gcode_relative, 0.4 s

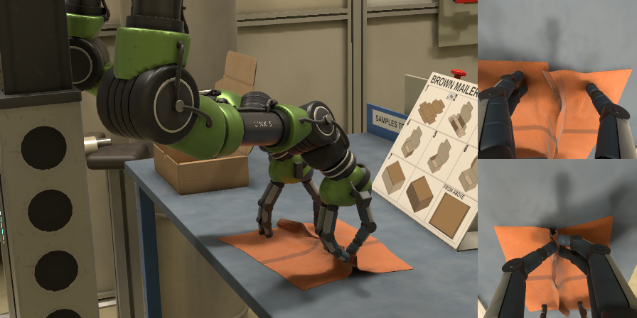R 366 -116 42, 0 0 -100, -100 2 0, 0, tips 0 -9 143, 12 8 144, -12 8 144. L 378 119 19, 0 0 -100, 100 -5 0, 96, tips 0 55 150, 12 -60 150, -12 -55 150. Base. Camera -264 -1239 536, 35 90 -25, 93 -37 -4

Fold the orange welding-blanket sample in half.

T2 G91 G1 X0.8 Y0.8 Z3.8 A-0.1 B-0.3 C1.0 S111.5
T2 M100 (thumb) 0.0 9.2 -3.2
T2 M100 (index) 0.0 -5.3 -2.0
T2 M100 (middle) 0.0 -7.7 -1.8
